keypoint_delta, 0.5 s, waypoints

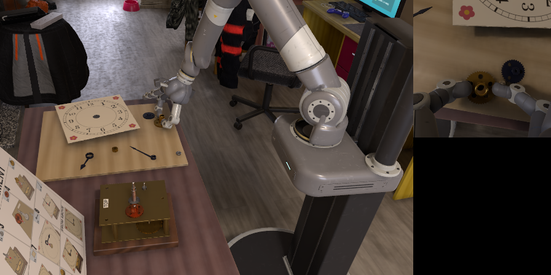R -109 796 1179, -44 89 -14, -40 -5 92, 30, tips 0 -28 157, 30 125 157, 0 26 160, -30 125 157. Base. Camera 1640, 4 59 81, 100 -7 0

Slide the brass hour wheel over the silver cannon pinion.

R500500500494499513506500487t500505500i500500500m500491500r500500501 B500500500
